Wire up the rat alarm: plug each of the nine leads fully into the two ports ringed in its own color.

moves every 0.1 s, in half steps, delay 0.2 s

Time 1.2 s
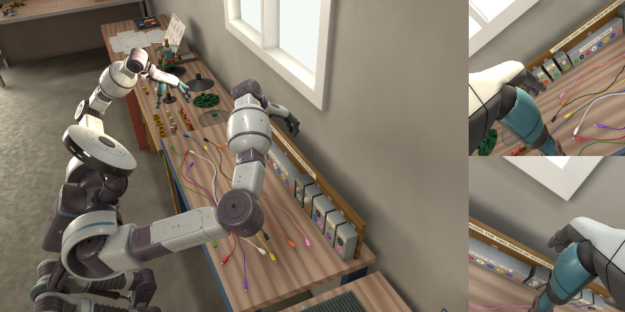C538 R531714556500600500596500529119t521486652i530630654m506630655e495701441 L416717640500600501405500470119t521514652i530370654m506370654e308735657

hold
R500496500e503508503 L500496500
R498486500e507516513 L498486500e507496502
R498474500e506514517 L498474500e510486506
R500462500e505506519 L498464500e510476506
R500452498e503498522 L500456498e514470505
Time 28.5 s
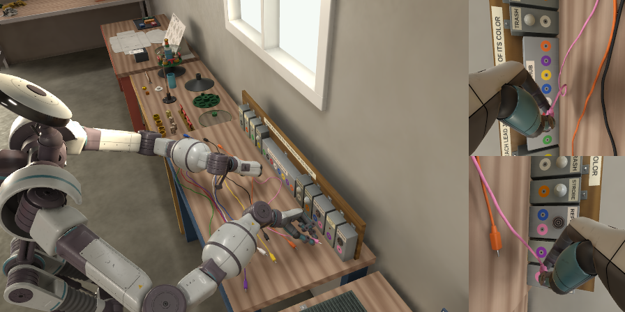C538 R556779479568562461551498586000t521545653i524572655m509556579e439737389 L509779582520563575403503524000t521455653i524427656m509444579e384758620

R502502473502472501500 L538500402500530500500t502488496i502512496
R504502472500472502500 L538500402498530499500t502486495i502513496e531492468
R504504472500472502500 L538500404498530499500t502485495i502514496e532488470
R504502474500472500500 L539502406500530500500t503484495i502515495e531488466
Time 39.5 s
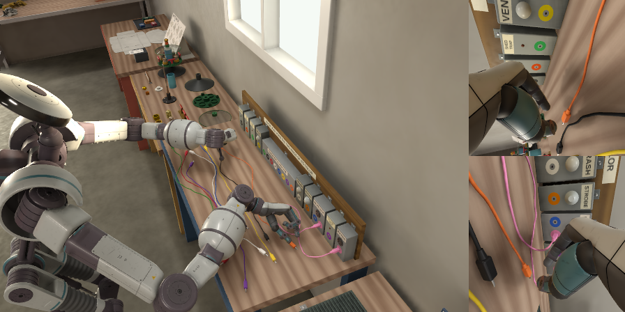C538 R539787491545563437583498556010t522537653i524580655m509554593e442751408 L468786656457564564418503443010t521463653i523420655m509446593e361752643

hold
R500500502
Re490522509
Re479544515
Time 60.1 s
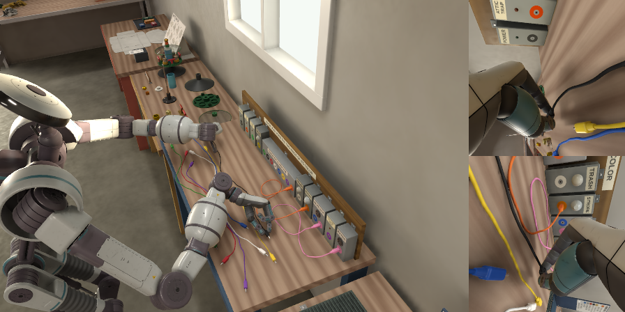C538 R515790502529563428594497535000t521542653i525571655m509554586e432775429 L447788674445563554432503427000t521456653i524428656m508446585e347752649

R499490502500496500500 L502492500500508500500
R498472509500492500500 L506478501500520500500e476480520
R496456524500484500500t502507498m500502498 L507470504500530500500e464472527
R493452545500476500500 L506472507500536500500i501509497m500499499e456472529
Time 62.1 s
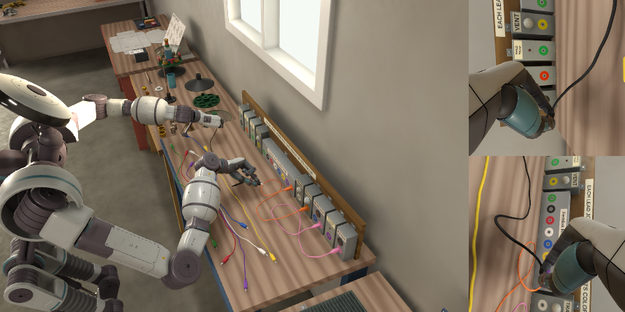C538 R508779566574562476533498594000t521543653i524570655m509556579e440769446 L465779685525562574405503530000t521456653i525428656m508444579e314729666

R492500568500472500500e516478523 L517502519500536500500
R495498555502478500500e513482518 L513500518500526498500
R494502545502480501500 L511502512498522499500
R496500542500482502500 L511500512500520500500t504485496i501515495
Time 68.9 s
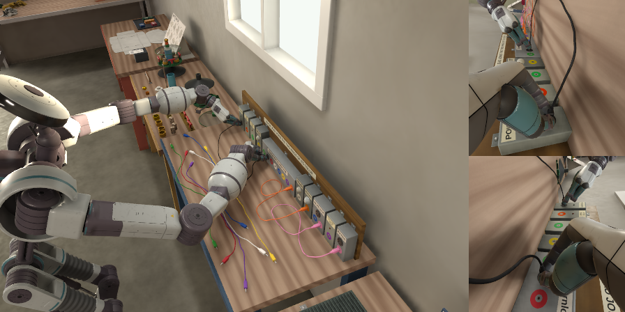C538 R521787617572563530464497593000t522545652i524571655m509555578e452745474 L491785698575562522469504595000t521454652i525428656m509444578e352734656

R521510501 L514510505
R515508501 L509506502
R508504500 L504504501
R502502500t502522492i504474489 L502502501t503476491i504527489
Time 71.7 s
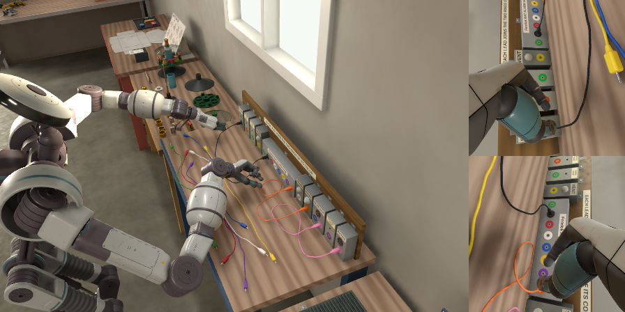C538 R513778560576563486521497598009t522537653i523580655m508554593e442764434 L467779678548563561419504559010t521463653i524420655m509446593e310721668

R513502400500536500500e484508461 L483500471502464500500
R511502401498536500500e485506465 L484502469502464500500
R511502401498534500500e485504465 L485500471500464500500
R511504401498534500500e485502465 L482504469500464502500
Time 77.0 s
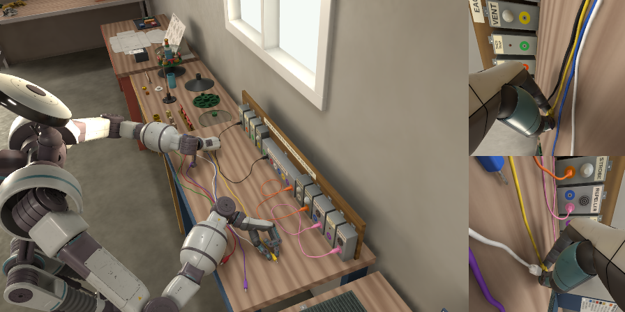C538 R519795477534563430591497541000t521545654i524575656m508554593e426770403 L452794655481563575404504472000t521456653i524427656m509445592e332752654

R500464500t501509497i501492498 L500464500t502488496i502512496m500500496e504482509
R500476500t501507498i501494498m500500496 L500474500t501493498i501508498m500500496
R500492500m500500496 Lm500500496
Ri501493498m500500496 Lm500500496
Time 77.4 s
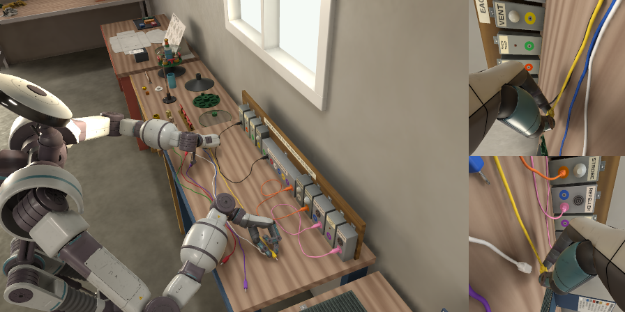C538 R519790477534563430591497541000t521545653i524573655m509553589e427769402 L452788655480563575404504472000t521455653i524428656m509446587e332750655

Rm500500496 Lt502492498m500500496
hold
Rm500500496 Lm500499498
R500496502e503492497 L500498500
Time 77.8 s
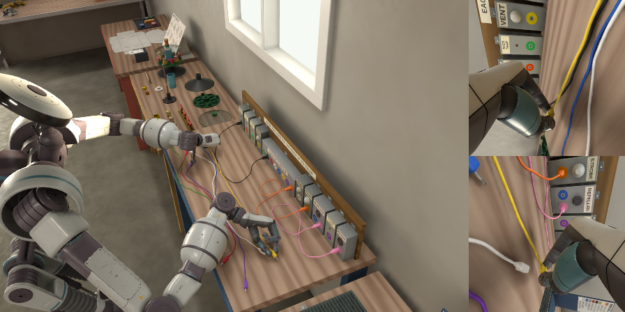C538 R519790477533563430591498541000t521545653i524573655m509554584e428769403 L452788655480563575404503472000t521456653i524427656m509446582e333750655

R500474510500492500500 L505482497500510500500
R499452521500482500500m500502498 L513464493500522500500
R496452544500472500500 L518462489500530500500i501510497m500499499
R495460565500466500500t502508498 L526468487500534500500t501491498
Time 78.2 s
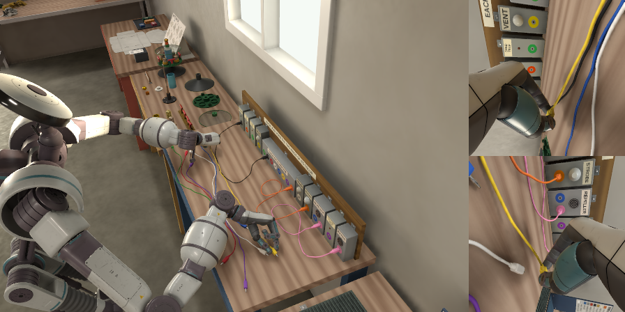C538 R519786478536563431589498545000t521545653i524573655m509554581e428767402 L453786655484563576403503477000t521456653i524427656m509445580e332749656

R493478582500464500500t502509497i501491497 L533480484500536500500t502490497i502511496
R495494588500462500500t502510497i502490497m500500499e514494515 L537490483500536500500t502488496i502512496m500500499
R495502590500462500500t502512496i502488496e514494515 L538498480498536500500t502487496i502513496
R495500588502462500500t502513496i502487496e513496518 L540498480498536499500t502486495i502515495
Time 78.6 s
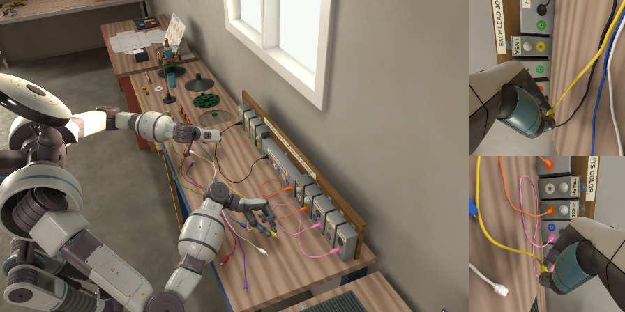C538 R519779494552563442575498566000t521545653i524573655m509556580e431764403 L460779652503562578400503502000t521456653i524428656m509444580e328743659

R495500588502462500500t503514495i502486495e511496518 L538498480500536498500t502485495i503517494
R494500586502462500500e513494519 L536500481500538500500
R496500585502462501500 L538502480498538500500i503516495
R497502587502462501500t502514496 L540504480498536500500
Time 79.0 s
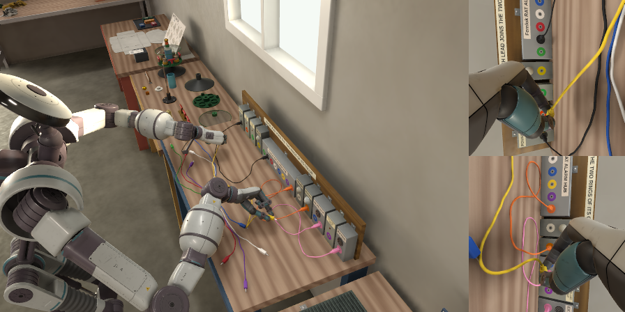C538 R518779514567562459554498584000t521545653i524573655m509556579e434763407 L469779647524562575404503528000t521455653i524428656m509444579e327741660

R497500587502462500500 L541502482498536499500
R497502587500462500500 L539504482498538499500
R499500587500462502500 L539500484498538500500
R497500587502462501500e526476529 L541500484498536500500
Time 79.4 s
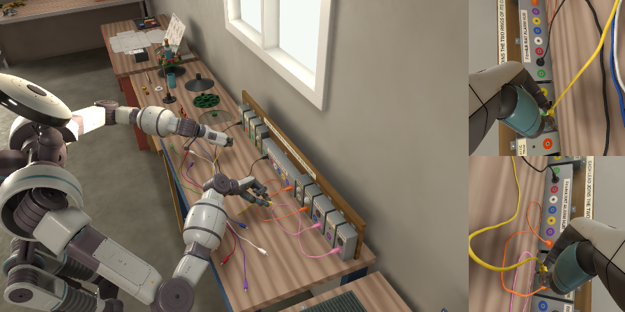C538 R518779534575563479528498596000t521545653i524573655m509556579e438762413 L479779642543563565415503553000t521455653i525428656m509444579e327737662

R498500585502462500500 L542502486500536500500
R500502584502462500500 L542506488500536500500
R503504578502466501500 L540506494498532500500e535446508
R507504568500470502500 L535508500498528500500
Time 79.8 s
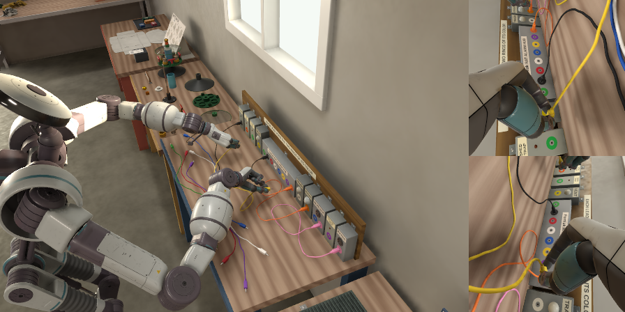C538 R517779554578563501501498600000t521545653i524573655m509556579e443758420 L488779638559563552433502574000t521455653i525428656m509444579e332731663

R512506557500472502500 L532508504498526500500
R521512542500476502500 L527510508498522500500
R528520530500480502500 L524508513500518500500
R531522525502482501500 L521512511500518500500t503489497i501512496
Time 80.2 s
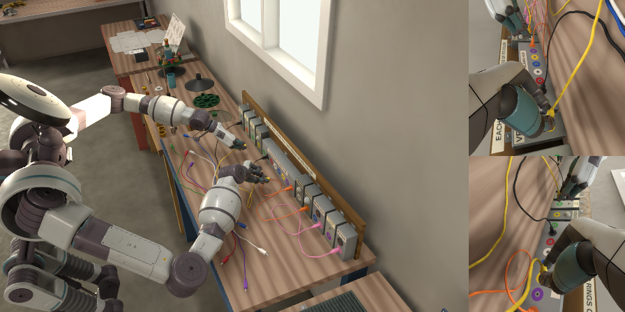C538 R519780569576563517479498598000t521545653i524573655m509556579e449752427 L496781637568563538450502587000t521455653i525428656m509444579e340720664

R532520523502484500500 L525512510500516500500t502493499i500508498
R537522518500488500500t503514496i502487496 L532518513500514500500t503492498i501509497
R531520511500492500500t504512497i502489497 L531516511500510500500i501508498
R518510506t503511497i501490497 L517512504t502490497i502510497
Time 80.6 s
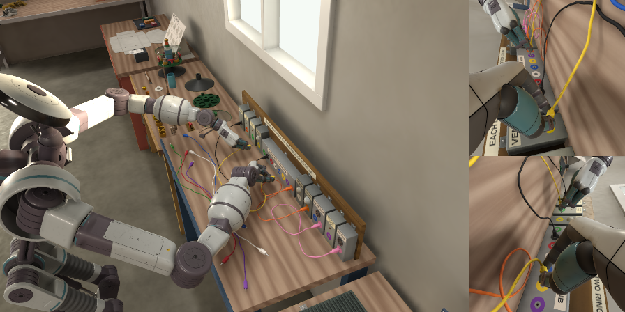C538 R526785575573563527467498594000t521545653i524573655m509556579e453746432 L502783639572563529461503592000t522456653i524427656m509444579e344723662

Rt502509497i501491497 L504500501t501492498i501508498
Rt502506498i501493498
hold
Ri501494498 Lm500500501
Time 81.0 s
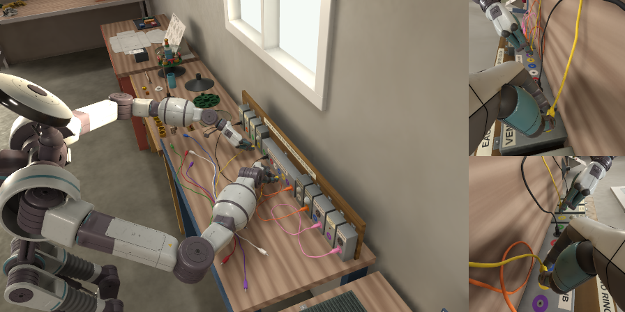C538 R529787576572563529465497594000t522545653i524573655m509556579e454743435 L506785639573563526465503593000t523455653i524427656m509444579e348728659

Rm500500501
R500504500
hold
hold
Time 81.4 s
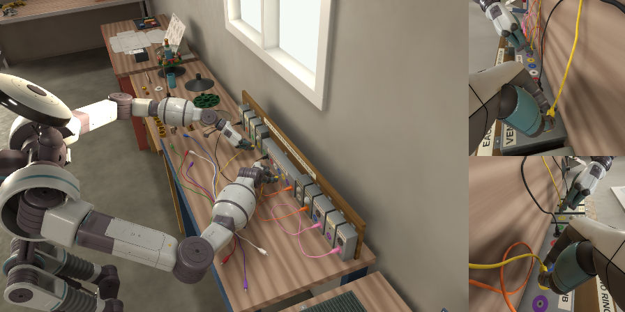C538 R529787576572563529465497594000t523545653i524574655m509556579e454743435 L505785640573563526464503593000t522456653i524427656m509444580e348728659

hold
hold
R506500499500496500500 L504500501498504500500
R510500498501494498500 L507498502499508502500
R512500497 L509498502
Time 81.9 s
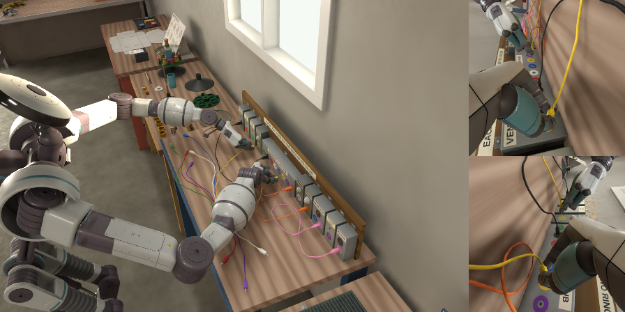C538 R529787576572563529465497594000t523545653i524574655m509556580e454744435 L505785640573563526464503593000t522456653i524427656m509444580e348728659

R506502501 L508498500500502500500
R507498502 L507498502
R507500502 L507500504
R509500504 L509500504
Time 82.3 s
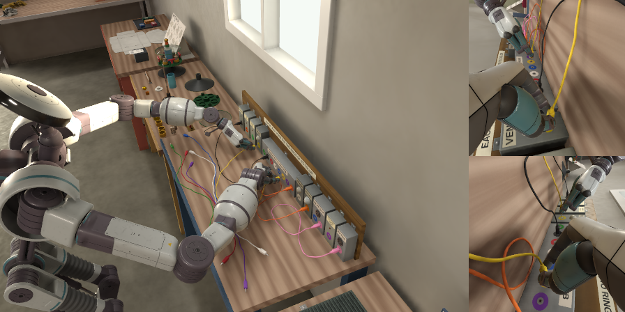C538 R531787576572562531462497593000t523545653i524574655m509556580e455742435 L507785640574564523468503595000t522456653i524427656m509444580e350730658

R509504504 L509502502
L507502502e506496499
Rt500507498 Le504494501
Rt500508498i501492498
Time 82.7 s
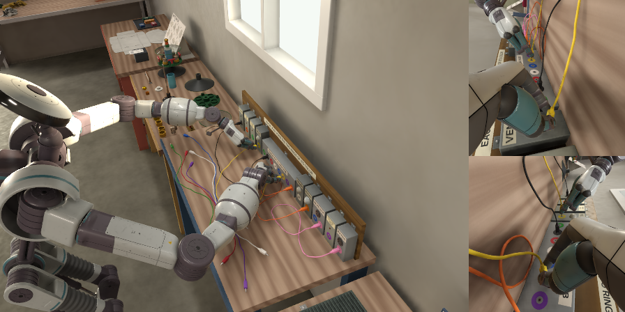C538 R533787576572562531462497593000t523545653i524574655m509556580e455742436 L509785640574564523468503595000t522456653i524427656m509444580e352730657

Rt500507498i501493498
Lt500492497
Rt500508498i501492498
R504500501t501514496i502486496e502492501 L502500501t500488496i502513496
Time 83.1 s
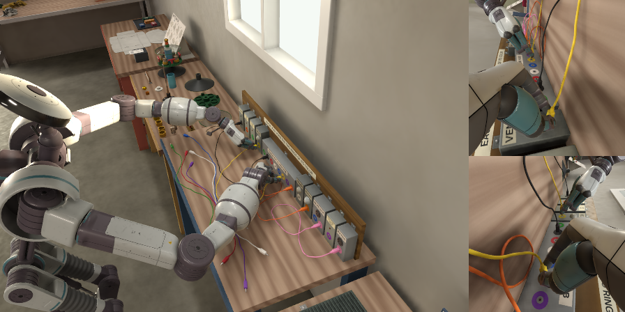C538 R533787576572562531462497593000t523545653i524574655m509556580e455742436 L509785640574564523468503595000t522455653i524427656m509444580e352730657

R509500502t502522492i504478492m500500501 L505500503t501484495i503517494
R513500503t503529488i506471488 L509500504i503518494
R517504504t503531486i506468486m500500499 L516504504t501482494i503519493m500500499
R520506505 L518504506t502479493i504522492
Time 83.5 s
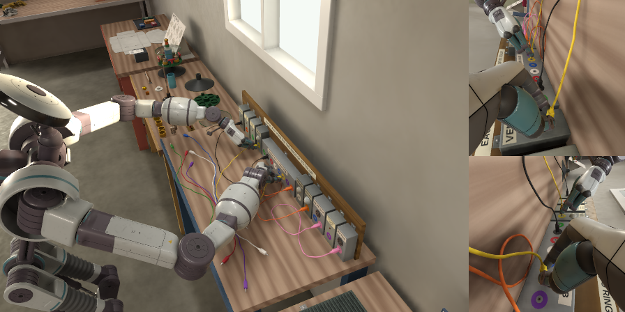C538 R533787576572562531462497593000t523546653i524573655m509556580e455741437 L509785641574563523468503595000t522455653i524427656m509444580e352729657

R522506505 L518506506t503476491i505525490
R524506504 L518508508t503473490i505528489
R526508504 L521510509t503471488i503531486
R526510504 L521512509t503469487i502534484
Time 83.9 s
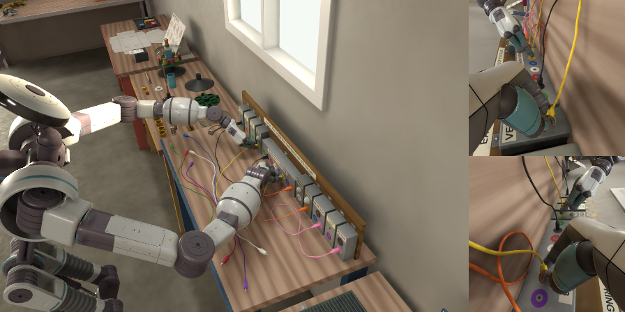C538 R535787577572562531462497592000t522547652i524573655m509556579e456741438 L511785641574564523468503595000t522454653i526428656m509444579e355731656

R526510504t503529488i507467485 L518510508
L518510508i505536483
hold
hold
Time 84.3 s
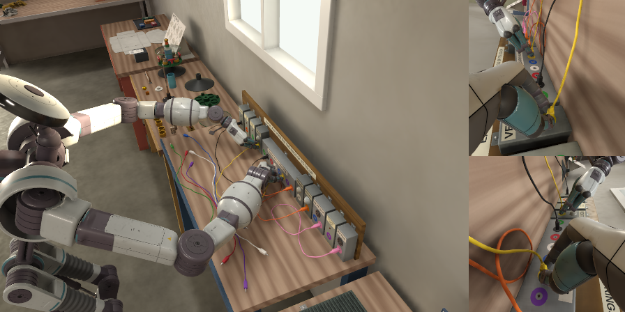C538 R536787577572562532462497592000t523548652i524574655m509556579e456741440 L512785642574564523468503595000t521453652i525427656m509444579e356731655

R519508502 L514508505
R513506501 L507506504
R506504501 L502504501
R502502500t502522491i505475490 L500502500t503477491i504527489
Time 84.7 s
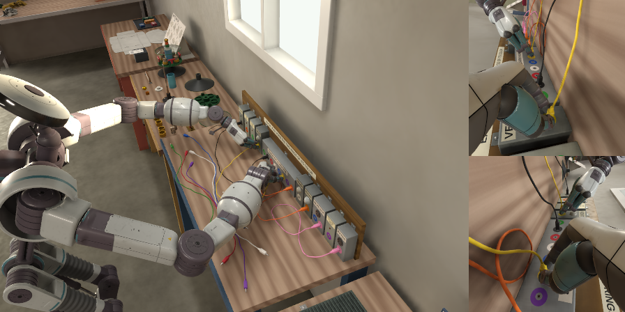C538 R536787577572562532462497592000t523547652i524573655m509556579e456741439 L512785642574564523468503595000t521453652i525428656m509444579e356731655

R502502500t501508498i502491498 L500502500t501492497i501510497
R500500498t501500500i499500500 L500500500t501500500i501500500
Rt500499500i498500500 L498498500t501500500i501499500
R498498499i499500499 L496496499t501500500
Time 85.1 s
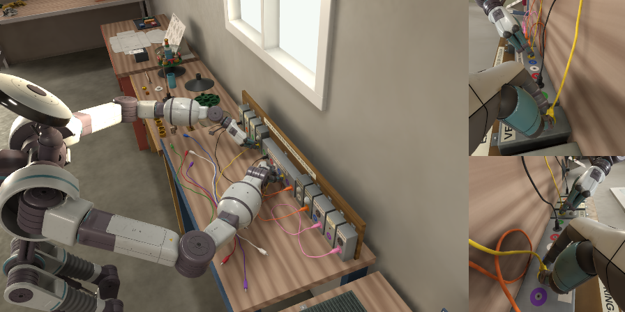C538 R536787577572562531462497593000t523547652i526574656m509556579e456741438 L512785642574564523468503595000t520454653i524427656m509444579e355731656

R493490498t501499499i500500499 L493490496t501500500i500500499
R488482495i500499499 L484482494t501501500
R477474489t500496500i499502499 L462472487t501504499i500496499m500500501e464472523
R468474485t499493501i499505500m500501504 L442470481t500508500i499493499m500501506e446464530
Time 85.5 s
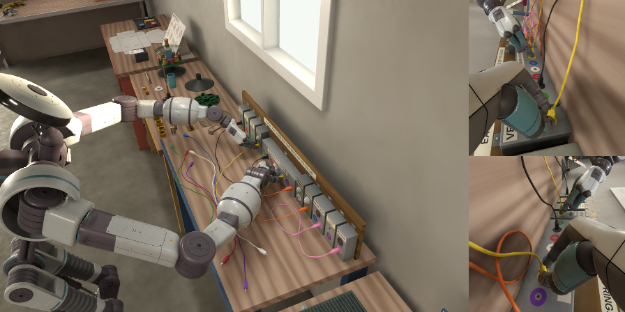C538 R535786577572562531462497593001t523545652i524577655m509556579e456741437 L511784641574564523468503595001t521456653i525425656m509444579e354730656

R465476482t499493501i499504500m500500506 L441476486500490500500t500507500i499495499m500502509
R468478479500502500500m500499505 L452486491498480500500i499498500m500502509
R471484474500506500500m500498508 L459494494498476500500i499501500m500500507
R479490472500508500500m500500505 L468496494500478500500m500499505
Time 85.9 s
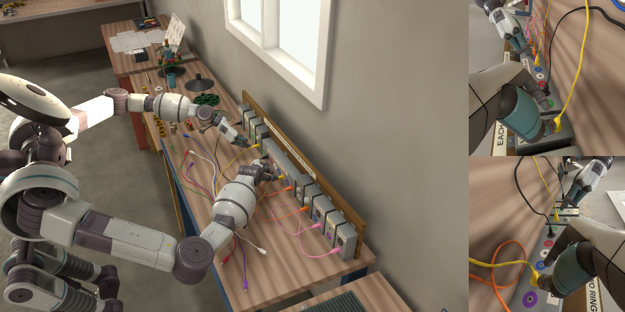C538 R528780573572562531463497593009t522539653i523580655m509556583e455740432 L499778639572564527463503593010t521463653i524419655m509446586e344723662

R487494470500510500500m500502505 L474498494500482500500m500500503
R489496472500512502500m500500503e490512476 L478500495498482500500m500500502
R488498468500514502500m500500502e487516474 L475504500498478500500t500500501
R490496461500518500500m500499502e483522471 L473502500500474500500
